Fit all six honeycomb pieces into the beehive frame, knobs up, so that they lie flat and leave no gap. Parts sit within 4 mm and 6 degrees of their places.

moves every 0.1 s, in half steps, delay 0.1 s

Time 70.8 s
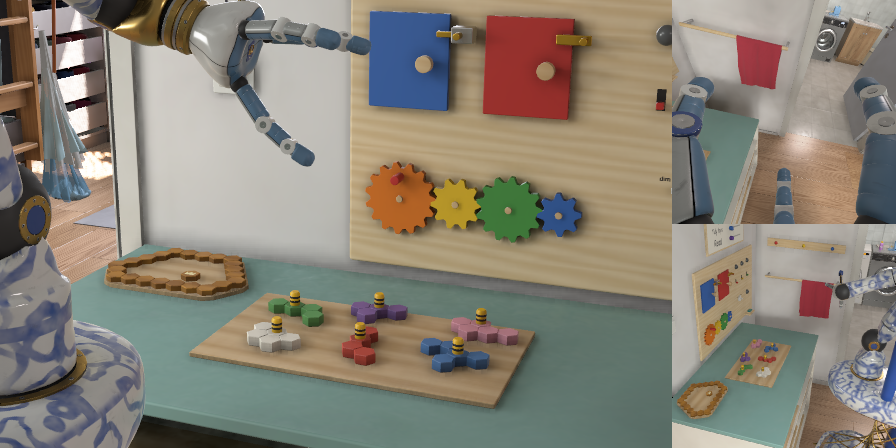C517 R501547518591531474464532412142t500418647i571541647m429541647e408499466

hold
B503500506
B511502520
B521504537
B528505552
B532506559
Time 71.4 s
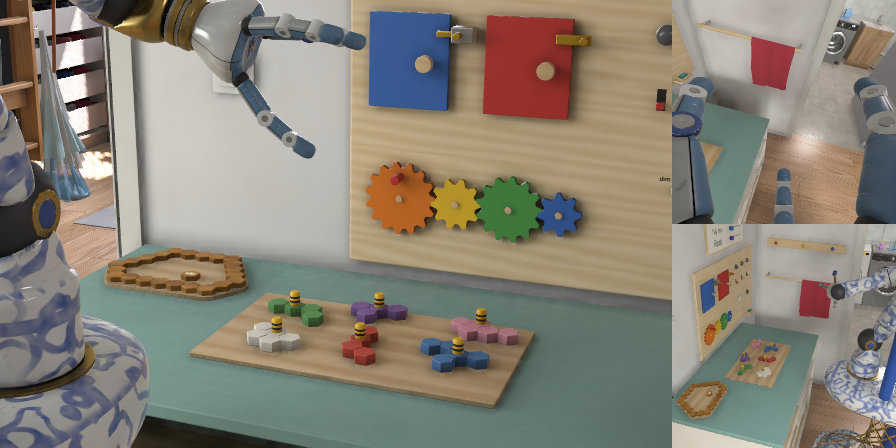C517 R501546527593531480470532410142t500418647i571541647m429541647e410499470

B532506559
B527506550
B519504535
B509501516
hold
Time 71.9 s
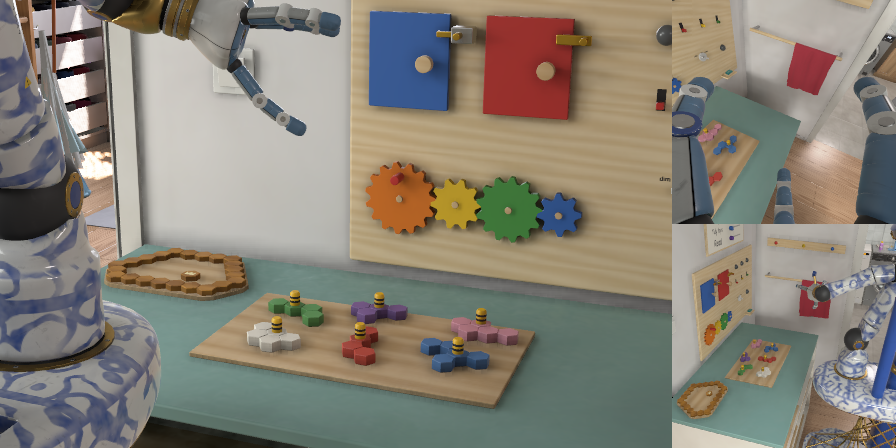C517 R496547558595531497487532406142t500418647i571541647m429541647e418499485

hold
hold
hold
hold
hold
hold
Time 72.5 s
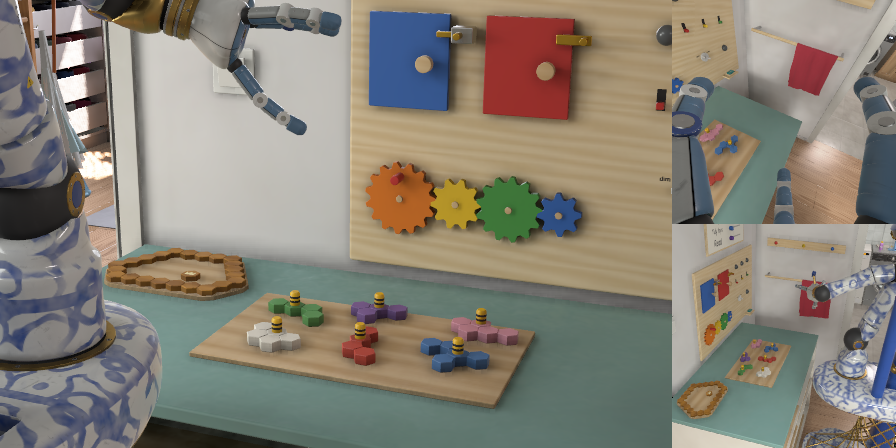C517 R497547558595531498487532406142t500418647i571541647m429541647e419499485

R506514513511504509500t500505500i495497500m505497500
R511530530525508520500t500511500i491495500m509495500
R519548547535512527500t500511500i490494500m510494500
R522558556542514533500t500509499i491495499m509495499
R526566563543518537500t500507500i491495500m509495500
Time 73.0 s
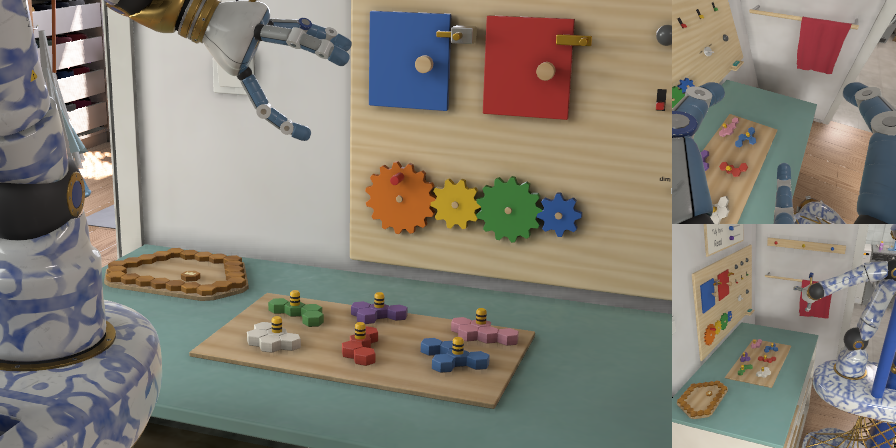C517 R500554565589545499475547415125t500429647i561535647m439535647e420496492

R527572567543520537500t500505500i490495500m510494500
R530576568540522536500t500506500i490494500m510494500
R533578567538524536500t500507500i490494500m510494500
R538582568534524536500t500508500i490494500m510494500
R543584571531524532500t500508500i490494500m510494500
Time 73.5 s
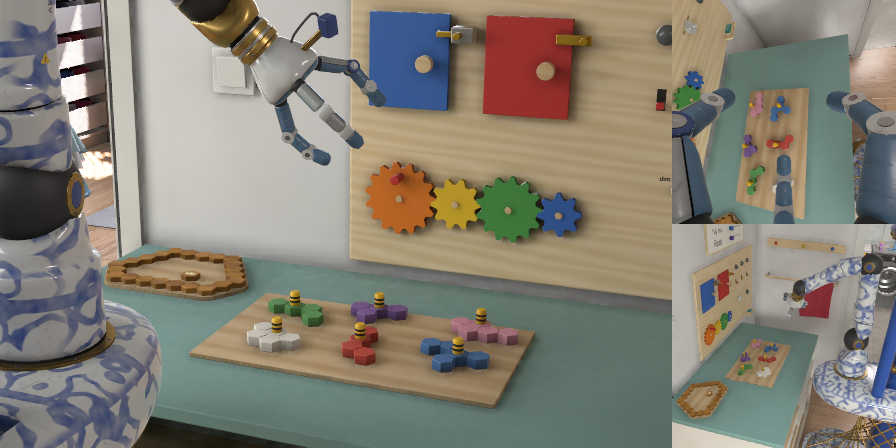C517 R507575582570571503442559444096t500440647i546527647m454527647e425492516

R547584569528524531500t500508500i490494500m510494500
R550584568526524530500t500508500i490494500m510494500
R557584568523522528500t500509500i489494500m511494500
R561586569522522525500t500510500i489494500m511494500
R564586566520520523500t500512500i489494500m511494500
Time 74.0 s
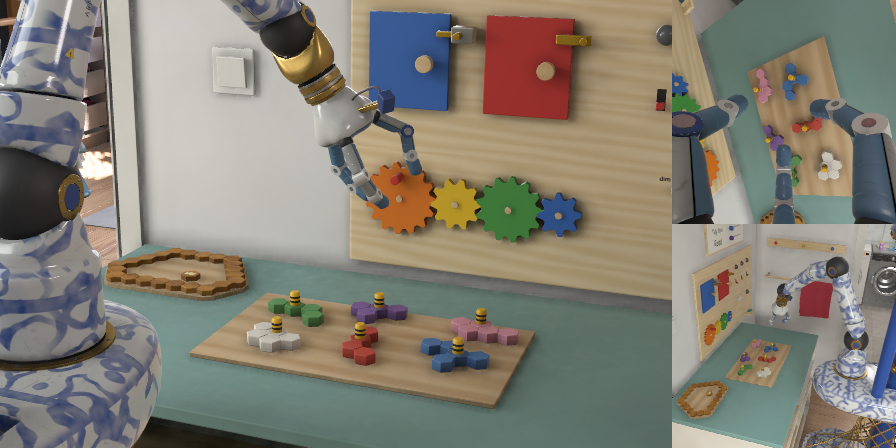C517 R520598601550586507418550472063t500453647i531518647m469518647e436499547

R566584565518520524500t500512500i490494500m510494500
R572584564515518522500t500512500i495497500m505497500
R574584563513516521500t500512500i496497500m504498500
R576582562512516517500t500509500i499499500
R580580561512516517500t500507497i488493495m512493495
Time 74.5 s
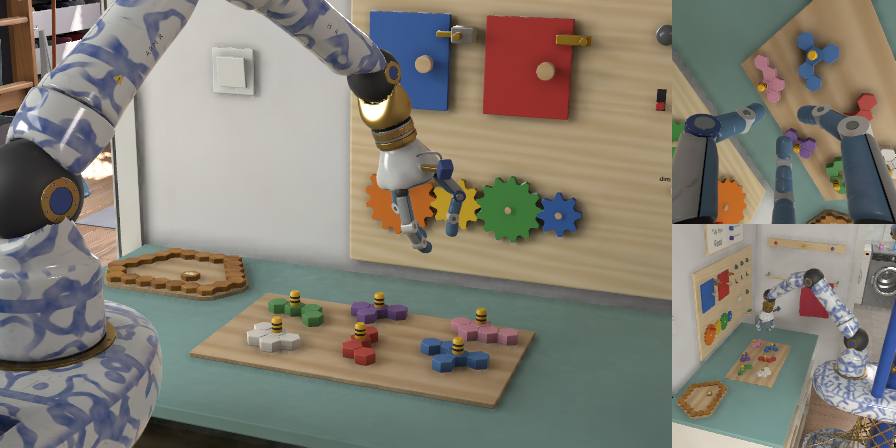C517 R538620617533594510406534493035t500472647i521512647m479512647e460519565

R578576557511514515500t500502500i499500500m501499500
R575570552510512512500t500503499i496498498m503498498
R562556544507510508500t500510497i490495495m510494495
R550542533506508506500t500502501i503502501m497502501
R529524518t500502500i498499500m502499500
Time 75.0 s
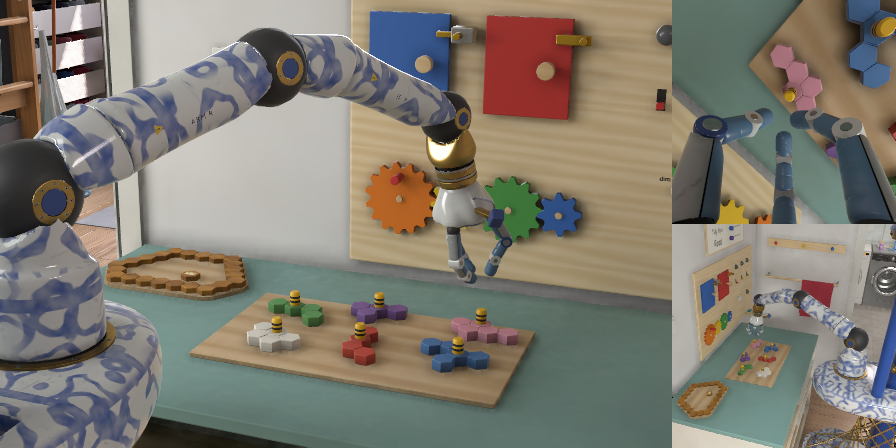C517 R556638631523597512403522506013t500481644i511507643m489506643e481552573

R510508505503500501500t500496503i508504504m492505504
Rt500498501i505503502
hold
hold
hold
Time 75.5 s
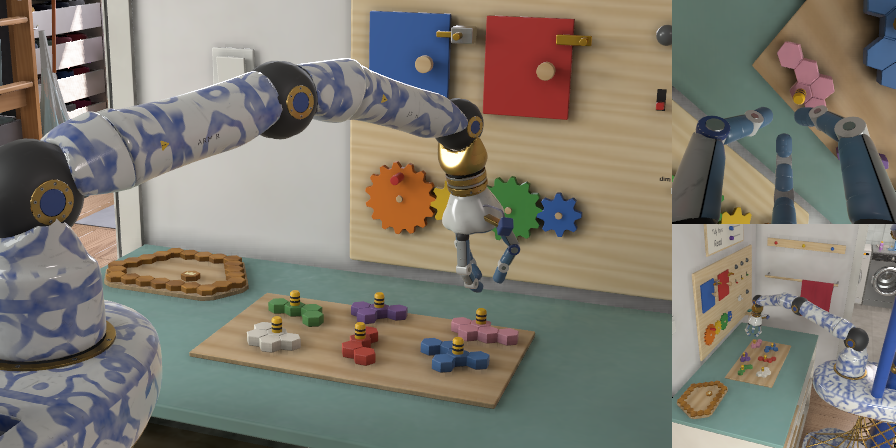C517 R558640632522597513403521508027t500478647i518511647m482511647e484562573

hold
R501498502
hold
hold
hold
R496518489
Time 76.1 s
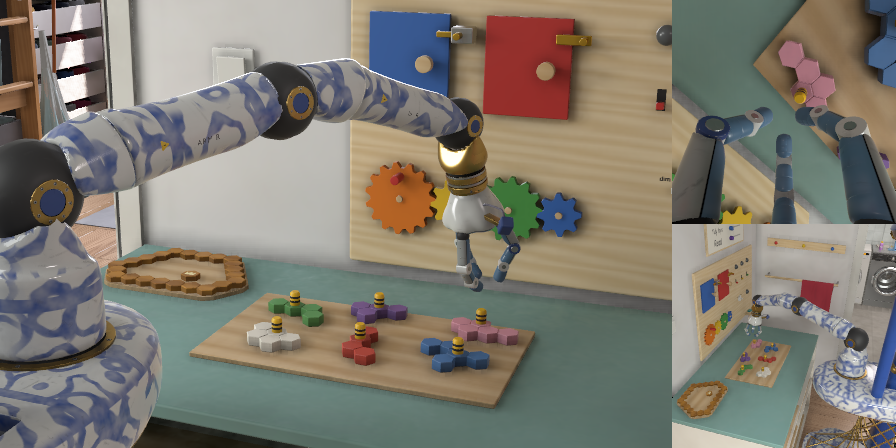C517 R558640632522597513403521508027t500478647i519511647m482511647e484562573

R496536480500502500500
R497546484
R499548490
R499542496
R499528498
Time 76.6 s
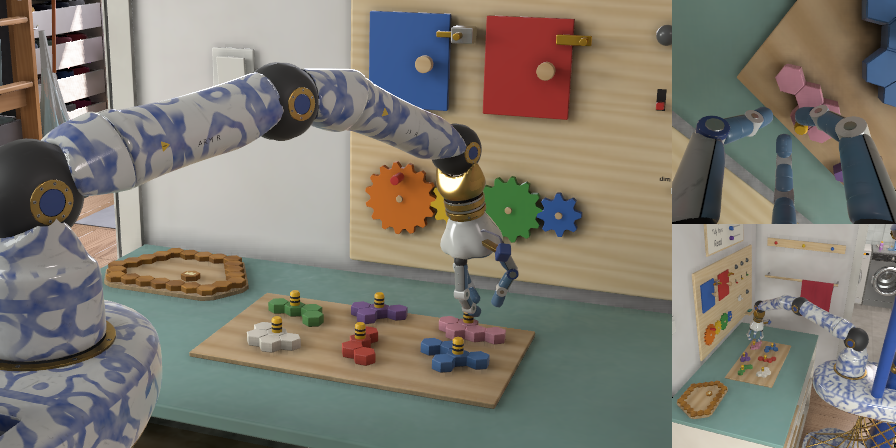C517 R558650629522597513403521508027t500478647i519511647m482511647e484562572

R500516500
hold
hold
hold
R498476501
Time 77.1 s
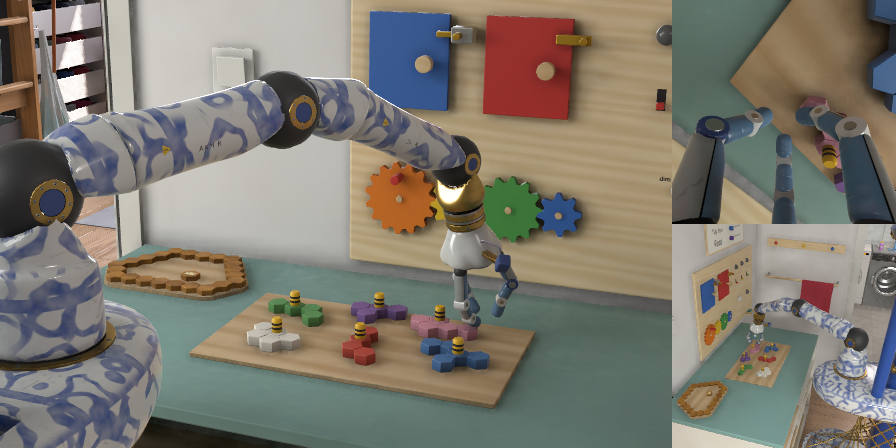C517 R558653629522597513403521508027t500478647i519511647m482511647e485565572

R496452501
R486426502500496500500
R470420505500492500500
R446440508500490500500
R428472512500488500500
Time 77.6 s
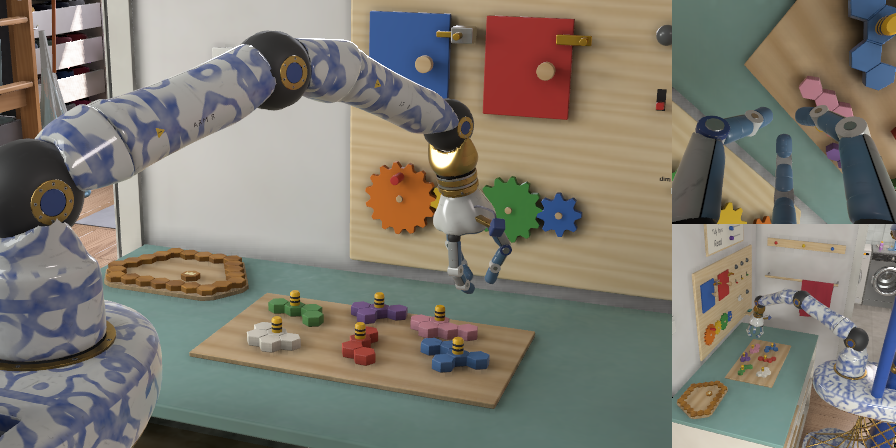C517 R554638630522596514403522505027t500478647i519511647m482511647e482553572

R436504511498490501500
R458522507
R480520504499498503500
Re494502506
hold
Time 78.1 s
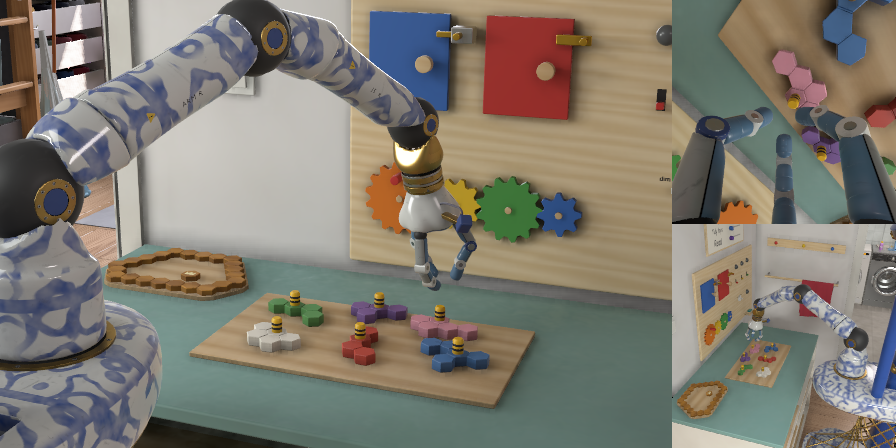C517 R542639632521597515402521499027t500478647i519511647m482511647e476543573

hold
R499520498503502495500
R499540498506502492500
R500550500505502494500
R503548501503502497500
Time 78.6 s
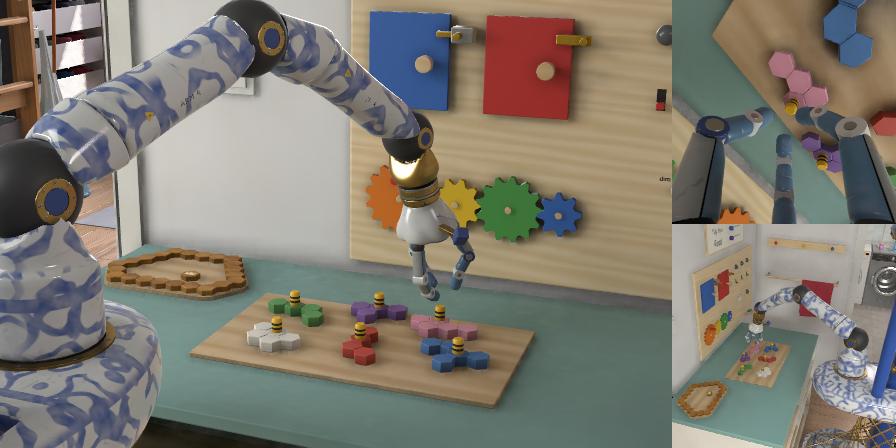C517 R542645632524596517403524501028t500478647i519511647m482511647e475543574

R501540502
R500528500
R500514500
hold
hold
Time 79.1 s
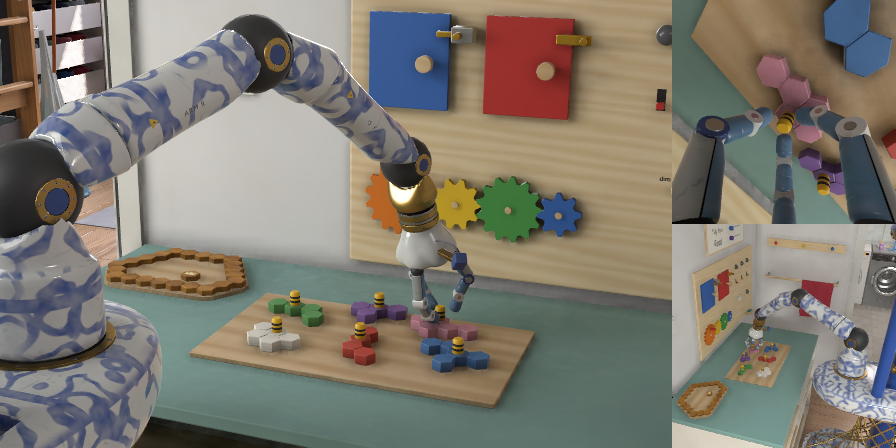C517 R542653633525595518403525501028t500478647i519511647m482511647e476548575

hold
Rt500505500i496497500m505497500
hold
Rt500505500i496497500m505497500
Rt500505500i495497500m505497500
Rt500505500i495498500m505497500
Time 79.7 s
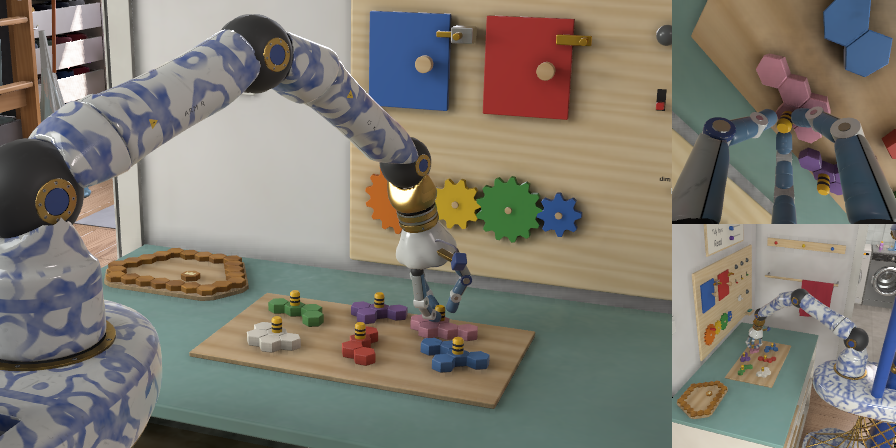C517 R542653633525595518403525501018t500483647i515509647m486508647e476548575

Rt500505500i498499500m505497500
Rt500506497i491495495m509495495
Rt500518489i477486483m523486482
Rt500523485i471483477m529483476
Rt500522486i473484479m527484478
R500486500t500521487i473485480m527485479
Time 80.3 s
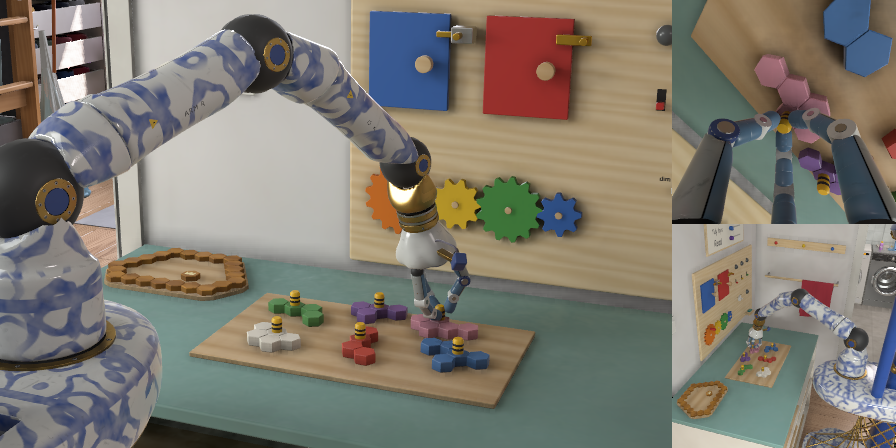C517 R542653633525595518403525501010t500487646i512507646m490506646e476548575

R500462500
R485438500500510500500
R463426501498532501500
R439434504498550501500t500522486i471484478m528484477
R423454507497560503500t500525484i468482474m531482473
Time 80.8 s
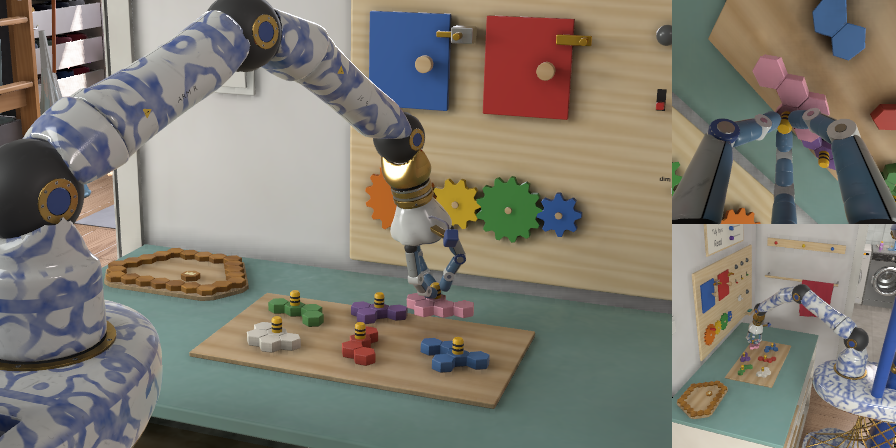C517 R539642633526595515404525511010t500488646i512507646m490506646e471540575

R418474506497566503500t500527481i466480470m534480468
R420488506497570503500t500528480i464479468m535480466
R424492505499570503500
R426496504499570503500m535480467e433512535
R428498505497570503500
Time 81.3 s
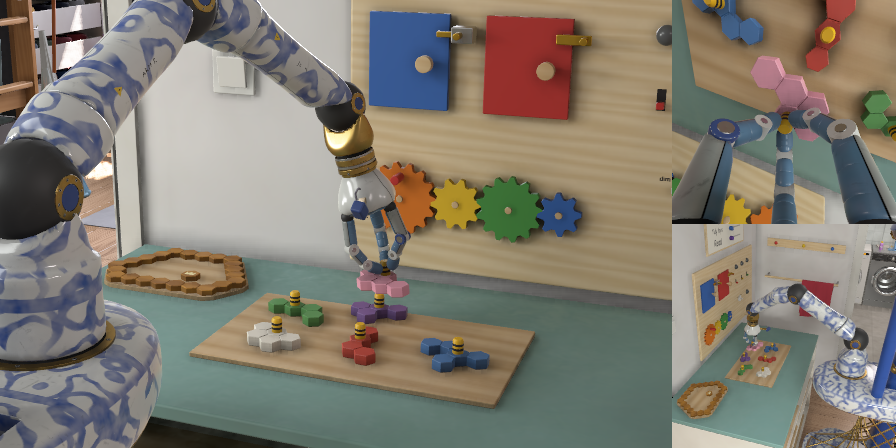C517 R521635634529596501422523558009t500488645i512507646m490506646e451534584

R431500507497570503500
R435502506499572503500
R434500504501572502500
R434500504501570502500
R435500506501568502500t500527481i463480467m534479467
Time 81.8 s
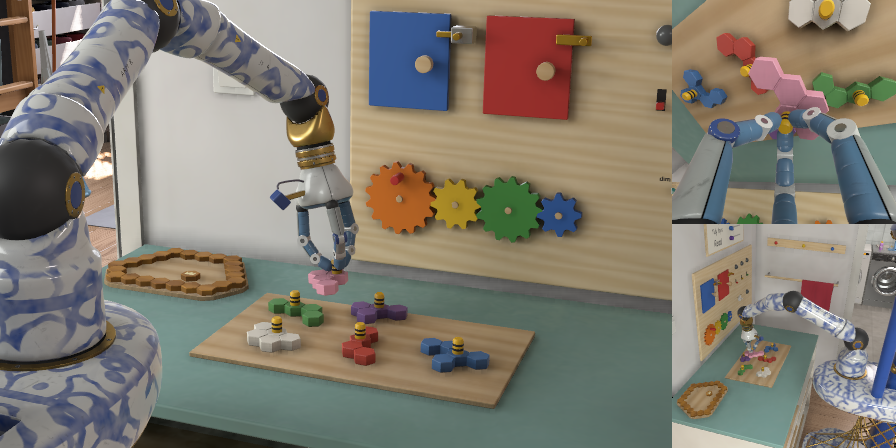C517 R502635635521596485472521594009t500488645i513507646m491507646e439538591

R434500504501568502500
R434500504501570504500e471510509
R432498504501570504500
R430500505501568502500
R425504502500568500500
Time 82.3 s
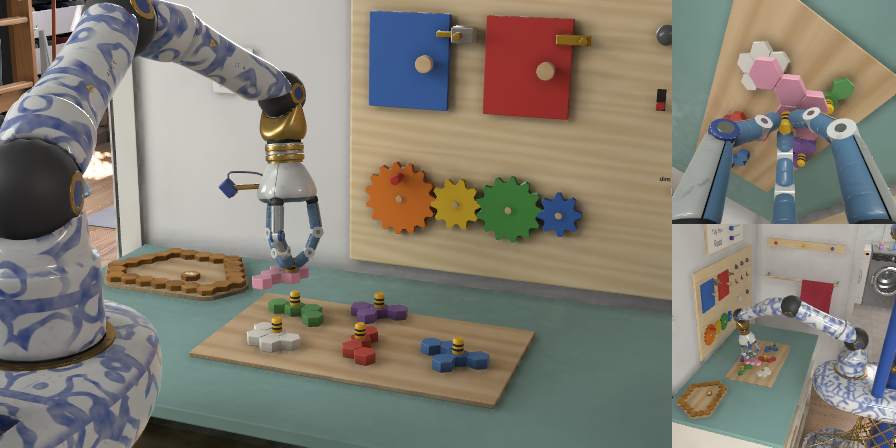C517 R484635636507597477533519593009t500488645i513507646m491507646e431541593

R421508501502568499500
R420516504503564501500
R423528503503558501500
R440542502500546500500
R467552502500528500500
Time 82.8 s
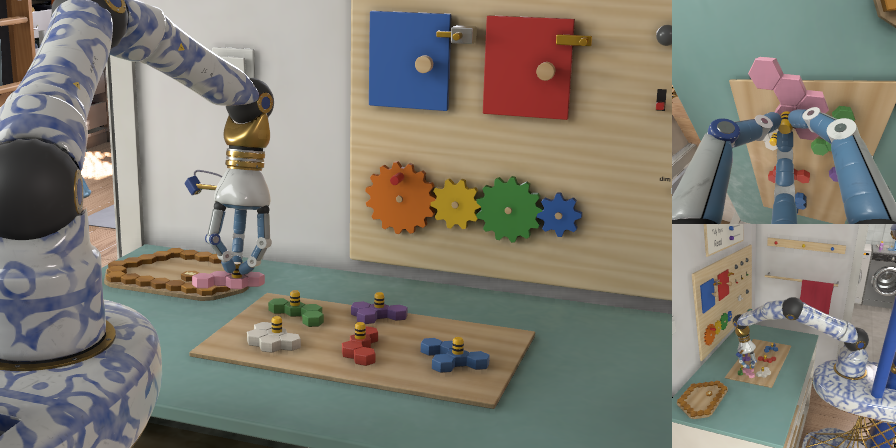C517 R464638637493598479580518558009t500488645i513507646m491507646e421539593

R487544500501514502500i463481466
R497524499
hold
Rt501522486i467484474m529481475
Rt501518489i471486479m525483480
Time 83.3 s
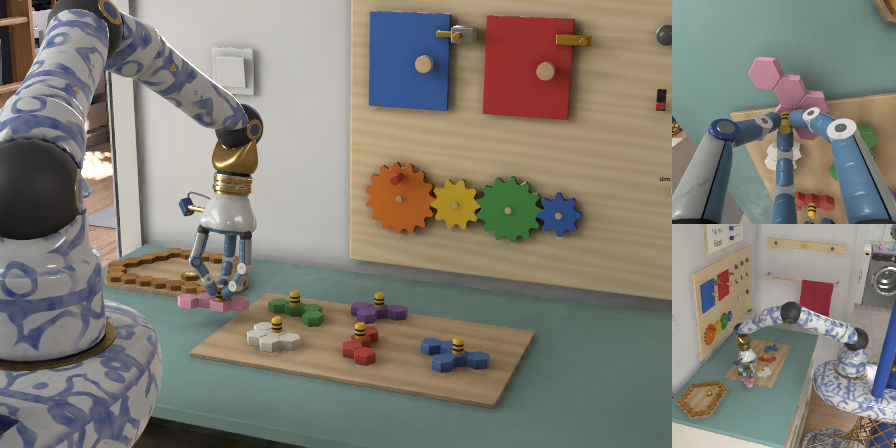C517 R457647637489598481589518542009t500488645i513507646m491507646e420543595

Rt501519489 B500503500
Rt501519489 B500511500
B501523500
B501534499
B501542499
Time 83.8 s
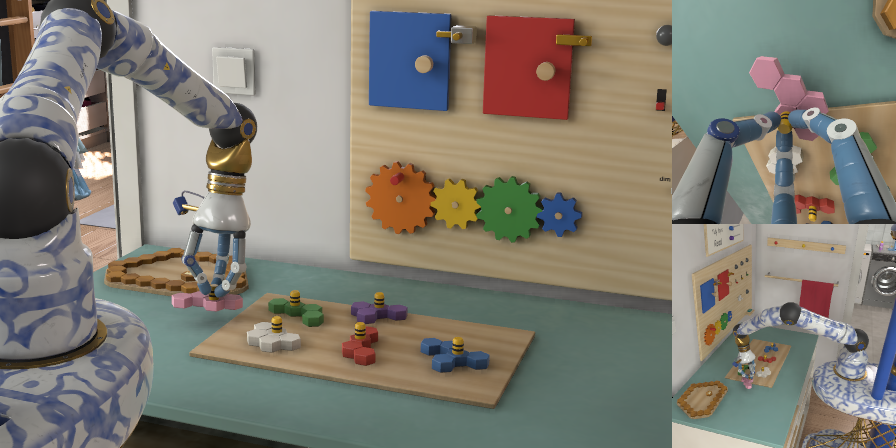C517 R454647638489598481589518542010t500488645i513507646m490506646e416543597

B501546499
B501546499
B501542499
B500535499
B500525500
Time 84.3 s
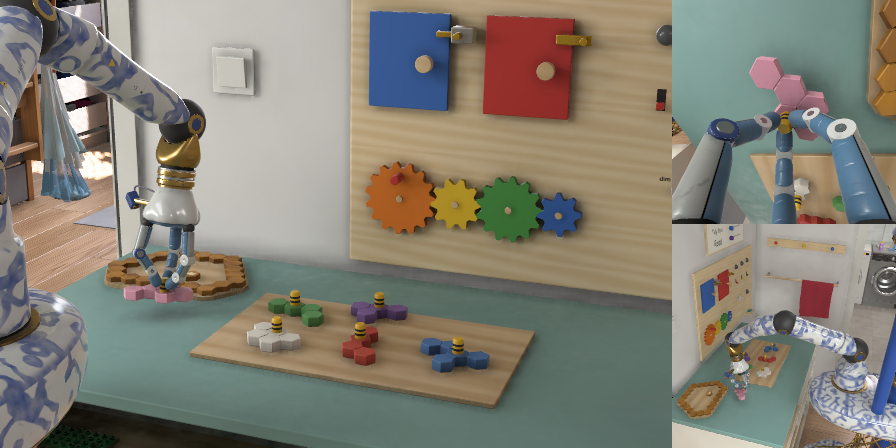C517 R434647646489598481589518542010t500488645i513507646m490506646e395543605

B500513500
hold
hold
hold
hold
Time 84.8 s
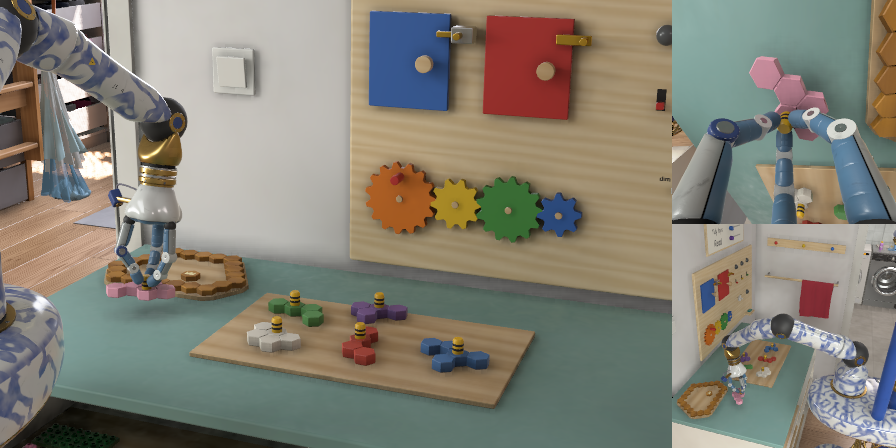C517 R426647649489598481589518542010t500488645i513507646m490506646e389543607

hold
hold
R500504500
R500508500
R499510498501500497500t501519489i470487478
R499510498503500497500
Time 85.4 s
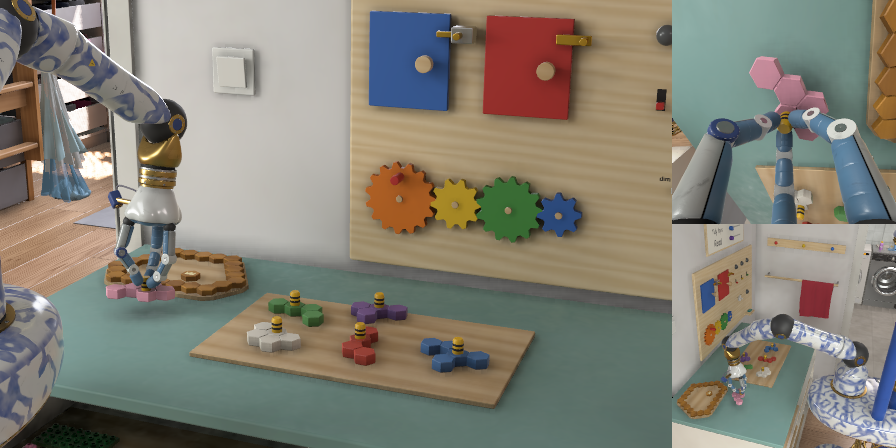C517 R426648649489598481589518542010t500488645i513507646m490506646e389543607

R499510498
R500512500501500497500
R500512500501500497500
R497510499
R499510498502500499500
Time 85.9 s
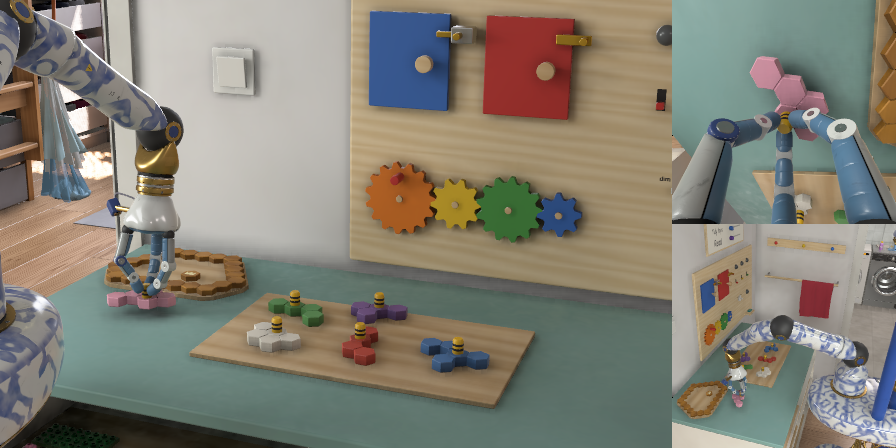C517 R426651649491598483589515542010t500488645i512507646m490506646e388544608

R500510500
R500510500
R500510500
R500510500
R500510500
